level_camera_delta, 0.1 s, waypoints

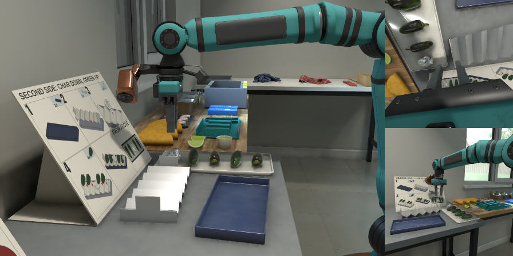R -55 224 965, 0 100 1, -10 1 -100, 32. Camera 359, 0 23 97, 100 1 0

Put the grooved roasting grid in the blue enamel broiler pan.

R493507489499501500500
